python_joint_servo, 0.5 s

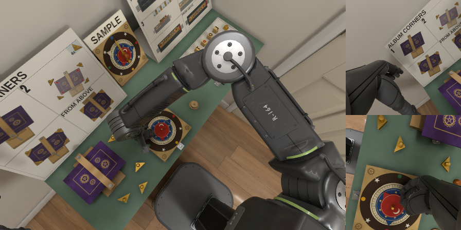R joints 103 20 -126 96 103 -73 8, 431 -130 52, -39 -68 -62, 31 53 -79, 5, tips 18 50 95, 20 68 105, 5 69 105, -8 34 56, -18 33 50. L joints 123 58 -112 116 76 -68 61, 524 223 255, 0 0 -100, -100 0 0, 81, tips 13 10 103, 18 -89 104, 3 -90 105, -11 -90 102, -24 -88 86. Torso joints 679. Base. Camera 347 -50 685, 11 -26 -96, -78 -62 8
right.servo_j([1.797, 0.346, -2.199, 1.677, 1.795, -1.269, 0.140])
right.gripper.move(0.005)
right.move_thumb(0.018, 0.050, 0.095)
right.move_index(0.020, 0.068, 0.105)
right.move_middle(0.005, 0.069, 0.105)
right.move_ring(-0.008, 0.034, 0.056)
right.move_little(-0.018, 0.033, 0.050)
left.servo_j([2.147, 1.010, -1.954, 2.023, 1.330, -1.193, 1.067])
left.gripper.move(0.081)
left.move_thumb(0.013, 0.010, 0.103)
left.move_index(0.018, -0.089, 0.104)
left.move_middle(0.003, -0.090, 0.105)
left.move_ring(-0.011, -0.090, 0.102)
left.move_little(-0.024, -0.088, 0.086)
torso.move(0.679)
base.move(0.000, 0.000, 0.000)

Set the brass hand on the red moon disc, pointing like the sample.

right.servo_j([1.799, 0.455, -2.091, 1.656, 1.756, -1.104, 0.026])
right.gripper.move(0.024)
right.move_thumb(0.013, 0.024, 0.103)
right.move_index(0.020, 0.061, 0.105)
right.move_middle(0.005, 0.064, 0.106)
right.move_ring(-0.008, 0.033, 0.055)
right.move_little(-0.017, 0.033, 0.051)
left.servo_j([2.147, 1.010, -1.954, 2.023, 1.331, -1.193, 1.066])
